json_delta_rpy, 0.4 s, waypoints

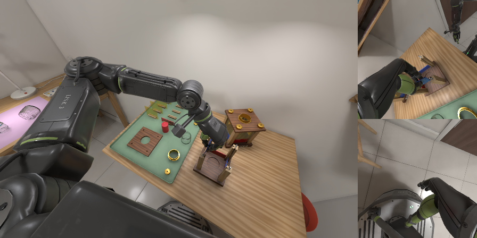R -63 -312 445, 37 52 -77, -37 -67 -64, 96, tips 15 -12 123, 21 106 124, 4 106 125, -13 107 122, -28 104 102. L 345 -8 1024, 11 6 -99, 17 98 8, 0, tips 16 -40 124, 24 -52 126, 6 -53 125, -10 -43 56, -22 -41 51. Base. Head 19 48. Camera 94 25 1425, 63 22 -74, 32 -95 0

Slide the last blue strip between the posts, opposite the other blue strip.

{"right": {"position": {"x": 0.0, "y": 0.1, "z": 0.0}, "index": {"index_x": 0.0, "index_y": -0.1, "index_z": 0.0}, "ring": {"ring_x": 0.0, "ring_y": -0.1, "ring_z": 0.0}}, "left": {"position": {"x": 0.5, "y": 0.8, "z": -1.1}, "rotation": {"roll": 0.0, "pitch": -0.1, "yaw": 0.0}, "thumb": {"thumb_x": 2.8, "thumb_y": -13.7, "thumb_z": -5.0}, "index": {"index_x": -1.8, "index_y": 8.8, "index_z": -3.9}, "middle": {"middle_x": -1.0, "middle_y": 6.9, "middle_z": -2.9}, "ring": {"ring_x": -0.1, "ring_y": -0.3, "ring_z": -0.2}, "little": {"little_x": 0.7, "little_y": 0.8, "little_z": 0.6}}, "base": {"forward": 0.1, "left": 0.0, "turn_left": 0.0}}
